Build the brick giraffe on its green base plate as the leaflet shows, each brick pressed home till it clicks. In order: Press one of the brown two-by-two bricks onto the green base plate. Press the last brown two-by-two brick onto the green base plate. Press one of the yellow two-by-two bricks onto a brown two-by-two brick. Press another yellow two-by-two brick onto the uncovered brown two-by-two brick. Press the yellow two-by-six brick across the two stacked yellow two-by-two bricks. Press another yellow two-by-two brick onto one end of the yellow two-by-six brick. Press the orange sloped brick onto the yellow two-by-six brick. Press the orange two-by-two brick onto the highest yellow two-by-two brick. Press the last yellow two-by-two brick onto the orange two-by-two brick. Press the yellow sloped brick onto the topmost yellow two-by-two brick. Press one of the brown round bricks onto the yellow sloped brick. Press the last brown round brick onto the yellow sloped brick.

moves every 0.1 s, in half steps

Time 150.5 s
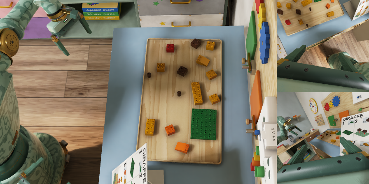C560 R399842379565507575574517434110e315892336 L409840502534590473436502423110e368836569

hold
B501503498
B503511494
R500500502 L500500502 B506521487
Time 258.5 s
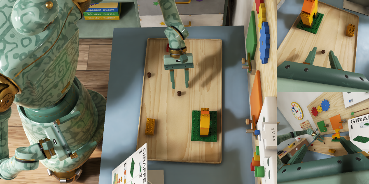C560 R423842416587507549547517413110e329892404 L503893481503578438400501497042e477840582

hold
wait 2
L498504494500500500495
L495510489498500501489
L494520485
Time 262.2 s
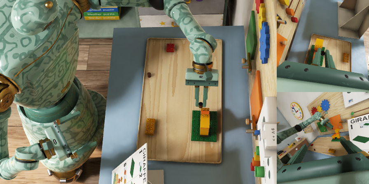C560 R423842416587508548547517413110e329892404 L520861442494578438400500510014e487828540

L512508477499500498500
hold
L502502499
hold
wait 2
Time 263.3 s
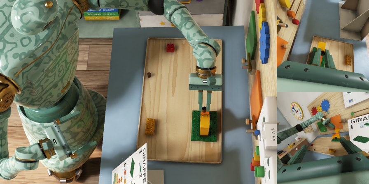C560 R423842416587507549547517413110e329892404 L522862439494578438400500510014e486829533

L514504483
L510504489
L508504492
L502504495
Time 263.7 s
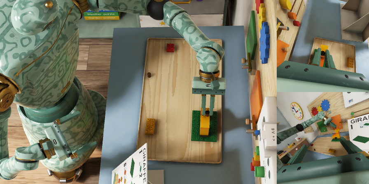C560 R423842416587507549547517413110e329892404 L525863436494578438400501510014e485829528

L499504498
L498504501
L501504502
L500504500
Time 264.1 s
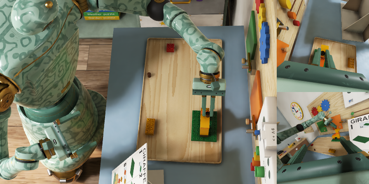C560 R423842416587507549547517413110e329892404 L525864435495578438400501509014e485829527

L498506501
L498508501
L497510499
L497512499
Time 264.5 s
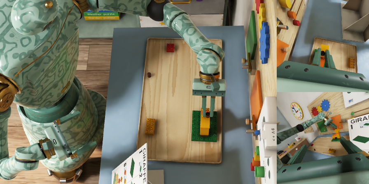C560 R423842416587507549547517413110e329892404 L525865435495578437400501509014e485830528

L497512499
hold
L499512498
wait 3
L500504500
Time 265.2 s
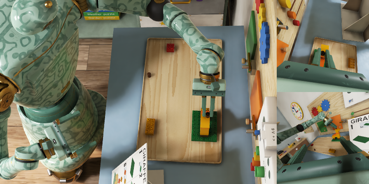C560 R422842416587507549547517413110e329892404 L525865435495578437400501509014e485830527

L500496500
L504494500
L507494501
hold
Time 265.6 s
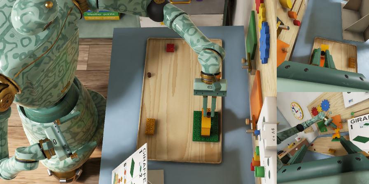C560 R423842416587507549547517413110e329892404 L526865435495578438400501509014e485829527

hold
L500498500
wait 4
L494500502
L490502502
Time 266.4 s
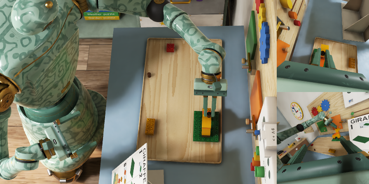C560 R423842416587507549547517413110e329892404 L526865435495578438400501509014e485829527

L491506499
L495508498
L497508499
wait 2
L498504501
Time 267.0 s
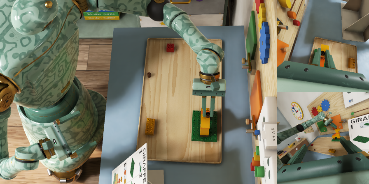C560 R423842416587507549547517413110e329892404 L525865435495578437400501509014e485830528

L498500501503500501517
hold
L498500501500500500500
hold
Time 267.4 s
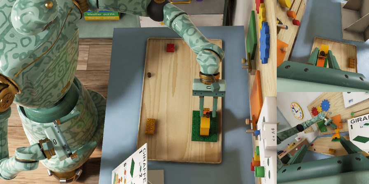C560 R423842416587507549547517413110e329892404 L525866435495578438400501509031e485830527

hold
hold
L499478503
L495460509500500500503
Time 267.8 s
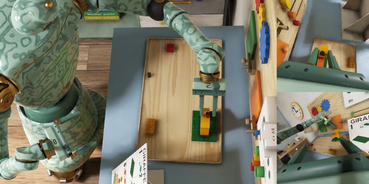C560 R423842416587507549547517413110e329892404 L525863436495578438400501509031e485829528

L473468533
L449494563
L434514585500498500500
L429524589501498502500
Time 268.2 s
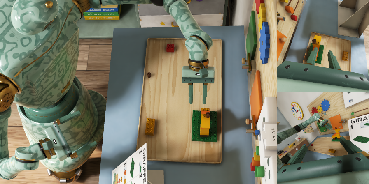C560 R423842416587507549547517413110e329892404 L515863449496578438400501508034e487829545

L427532588503496501500e490512613
L429538587503496501504e482510606
L429540587503496501500
L430540589503496503500
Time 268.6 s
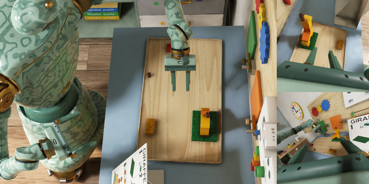C560 R423842416587507549547517413110e329892404 L501870466499579439400502504038e484832567

L429542587503496503500
L431544587501496502503
L432546584503496501500
L432548584503496501500
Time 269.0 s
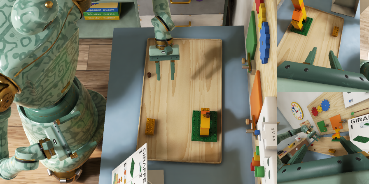C560 R423842416587507549547517413110e329892404 L487880484501580440400501501041e476834586

L432550584503496501500
L434548580503496501500
L443544570503496501500
L453538557
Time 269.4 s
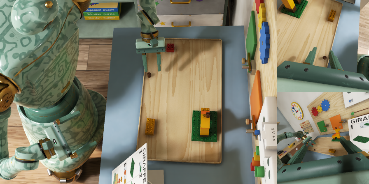C560 R423842416587507549547517413110e329892404 L475890500503581441400502497041e464833601

L468528538501498502500
L481518521
L491508510
hold
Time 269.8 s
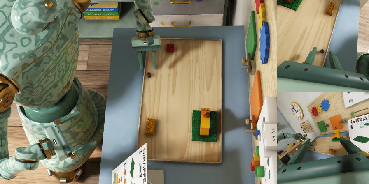C560 R423842416587507549547517413110e329892404 L472893504503581442400501497041e460831605

hold
hold
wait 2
L499504494500500500496
L500512489500500500489
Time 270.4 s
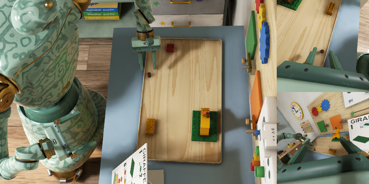C560 R423842416587507549547517413110e329892404 L472894503503581442400501497030e460831605

L499522487
L499528487
L499530492
L498526496
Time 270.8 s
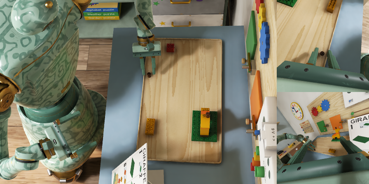C560 R423842416587507549547517413110e329892404 L472900501503581442400501497030e463834602

L500518500
L498512501
hold
hold
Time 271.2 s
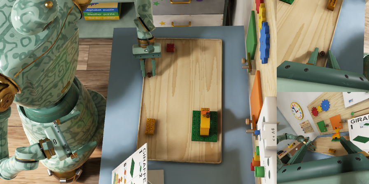C560 R423842416587507549547517413110e329892404 L472902501503581442400501497030e463836601

L500500500
L500500500500500500470
hold
hold
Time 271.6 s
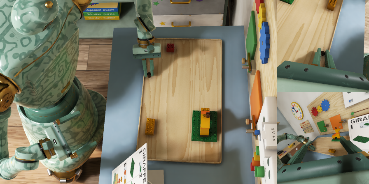C560 R423842416587507549547517413110e329892404 L472902501503581442400501497014e463836601

hold
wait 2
L502478499
L507456497500498500500
L521432489500494500500
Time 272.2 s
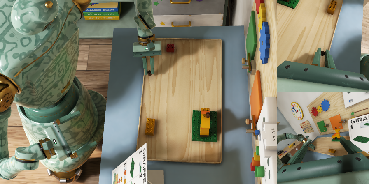C560 R423842416587507549547517413110e329892404 L473896500503581442400501495014e463834602

L534420479500488500500
L541414465502478499500e528484475
L542416456502468499500
L536424452500462500500
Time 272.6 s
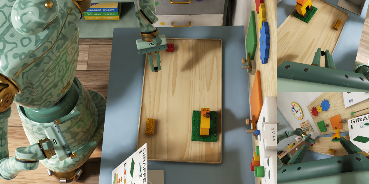C560 R423842416587507549547517413110e329892404 L481879493514581444403501478014e468831597

L527436451500460500500
L521448452500460500500
L523454451499460498500
L532462447499460498500
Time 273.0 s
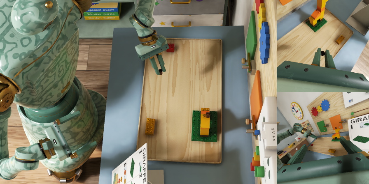C560 R423842416587507548547517413110e329892404 L486868483529581449413501451014e477831584

L540468441502462499500
L545474437502462499500
L548478436500460500500
L548482436499460498500
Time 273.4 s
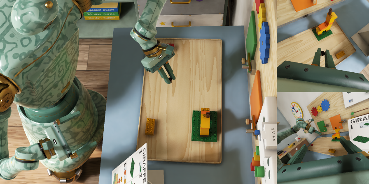C560 R423842416587507548547517413110e329892404 L495863470541582460430500428014e485828564

L548486436501462497500
L550490433501462497500e510470402
L550492435500460500500e503458405
L549494437500460500500e496456404
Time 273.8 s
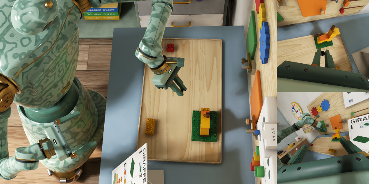C560 R423842416587507548547517413110e329892404 L506861456551582474454501411014e487822544

L548498436500462500500e488456401
L548504436501462497500e480460402
L549506437501462497500e472468399
L544506444499468498500e470486406
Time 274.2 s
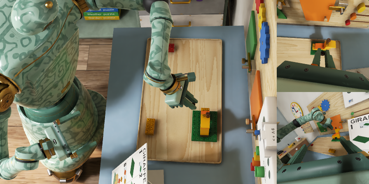C560 R423842416587507548547517413110e329892404 L516861443557581489480501402014e483814523

L535506455499474498500
L521508473500484500500
L512506486500492500500
L507502495
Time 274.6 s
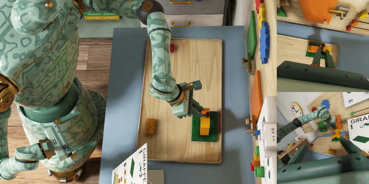C560 R423842416587507549547517413110e329892404 L520862437558581495490501400014e478815511

hold
L500500500500500500500
hold
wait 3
L505500502
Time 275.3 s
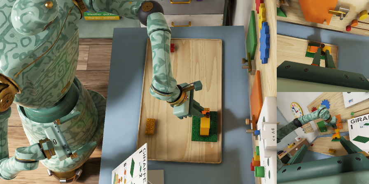C560 R423842416587507549547517413110e329892404 L520862437558581495490501400014e478815511

L512502503
L512502503
L510502502
L507504501
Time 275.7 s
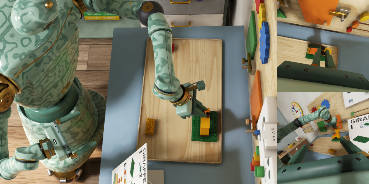C560 R423842416587507549547517413110e329892404 L522863437558581495490501400014e478816511

L506508499
L503508501
L500506500
L498504501
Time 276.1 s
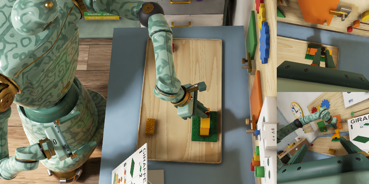C560 R423842416587507549547517413110e329892404 L523865437558581495490501400014e478817511

L498504501
L500506500
L501510502
L501512502
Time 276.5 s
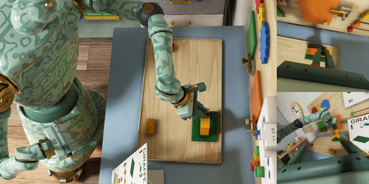C560 R423842416587507549547517413110e329892404 L523865437558581495490501400015e478818510

L503512501
hold
hold
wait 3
L501504502
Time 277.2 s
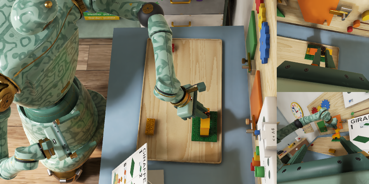C560 R422842416587507549547517413110e329892404 L523865437559581495490501400014e478818511

L499496503
L494494502
L490494502
hold
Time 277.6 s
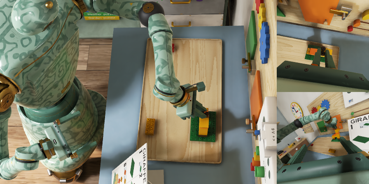C560 R423842416587507549547517413110e329892404 L522865438558581495490501400014e479817511

hold
L498498501
hold
hold
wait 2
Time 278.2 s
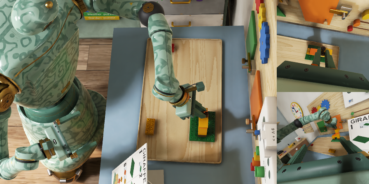C560 R423842416587507549547517413110e329892404 L522865438558581495490501400014e479817511

L504500500
L509502501
L506506499
L503508501
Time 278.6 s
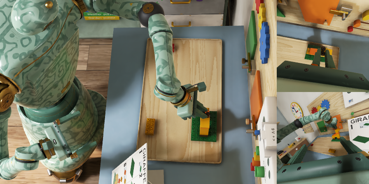C560 R423842416587507549547517413110e329892404 L523865437558581495490501400014e478817511

L501508502
hold
hold
L501504502
L500500500501500502517
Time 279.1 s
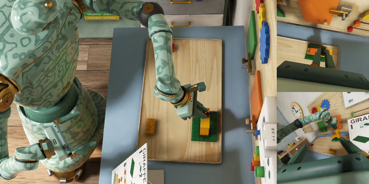C560 R423842416587507549547517413110e329892404 L523865437558581495490501400014e479818511

hold
hold
hold
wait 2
L499480503
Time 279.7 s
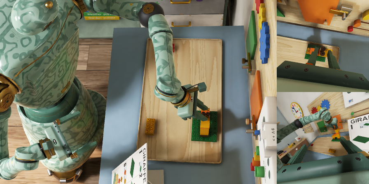C560 R423842416587507549547517413110e329892404 L523866437558582495490501400031e478818511

L496460502499500498510
L481440502499500494500
L460436504500500489511
L435452506498500481500e491442510
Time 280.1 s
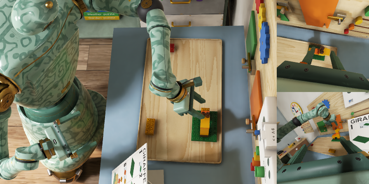C560 R423842416587507549547517413110e329892404 L519855438561579495490501401050e478811512

L416478508498500475510e483436501
L414502509498500475500e477442492
L425512508498500479500e475456482
L447514508498498486500e479472483
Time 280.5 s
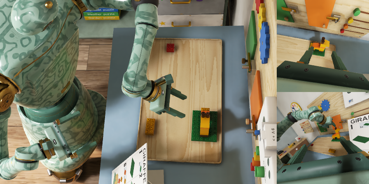C560 R423842416587507549547517413110e329892404 L503854439574567493490501400060e474799511

L466510506501498491500
L482506503500500496500
hold
hold
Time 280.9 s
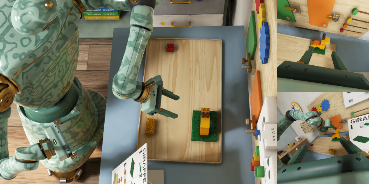C560 R423842416587507549547517413110e329892404 L499855440577563493491501400060e472798510

hold
L500500500
hold
hold
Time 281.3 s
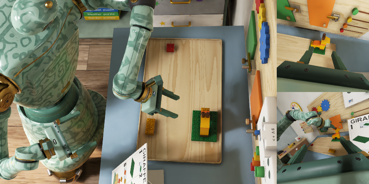C560 R423842416587507549547517413110e329892404 L499855440577564493491501400060e472798509

hold
hold
hold
hold
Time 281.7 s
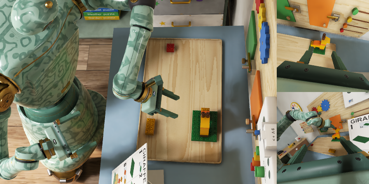C560 R423842416587507549547517413110e329892404 L499855440577564493491501400060e472798509

done
